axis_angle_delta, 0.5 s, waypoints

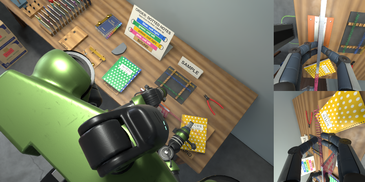R 370 -97 173, 67 -3 -75, -75 -2 -66, 8, tips 0 -13 145, 12 12 146, -12 12 146. L 378 113 151, 0 0 -100, 100 -2 0, 4, tips 0 10 144, 12 -11 146, -12 -10 146. Base. Camera 31 -53 1336, 26 23 -94, 65 -76 -1

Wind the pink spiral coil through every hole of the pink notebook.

right position: 0.3 0.1 0.2; rotation: 0.01 1.00 -0.03 24.9; gripper: 0.0; thumb: 0.0 0.5 -0.2; index: 0.0 -0.4 -0.2; middle: 0.0 -0.5 -0.2
left position: 0.0 0.0 0.0; gripper: 0.0; thumb: 0.0 -0.7 -0.3; index: 0.0 0.5 -0.2; middle: 0.0 0.7 -0.3
base: 0.0 0.0 0.0
